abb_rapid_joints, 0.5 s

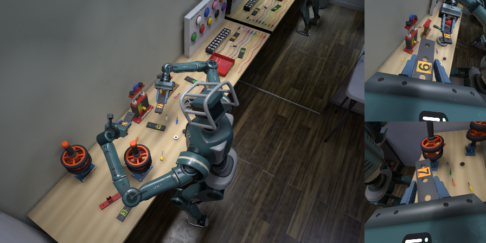R joints 91 69 -77 109 -36 71 -61, 386 -161 326, -13 84 -53, 99 16 0, 44. L joints 92 52 -65 95 130 -71 141, 476 113 402, 6 -84 -54, -100 -7 0, 44. Torso joints 369. Base. Camera -117 743 1521, 22 -54 -81, -93 -36 -1
T_ROB_R: MoveAbsJ [91.0,68.9,-77.4,109.3,-35.8,71.4,-61.3], vmax, fine, tool0;
T_ROB_R: g_MoveTo 43.9;
T_ROB_L: MoveAbsJ [92.3,51.6,-65.4,94.6,130.4,-70.9,140.8], vmax, fine, tool0;
T_ROB_L: g_MoveTo 43.9;
Set_torso [368.9];
Set_base [0.0,0.0,0.0];

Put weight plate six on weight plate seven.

T_ROB_R: MoveAbsJ [91.0,69.2,-77.3,109.5,-35.5,71.3,-61.5], vmax, fine, tool0;
T_ROB_R: g_MoveTo 33.9;
T_ROB_L: MoveAbsJ [92.3,51.8,-65.2,94.8,130.6,-70.8,140.9], vmax, fine, tool0;
T_ROB_L: g_MoveTo 34.1;
Set_base [-25.6,-79.0,-1.7];
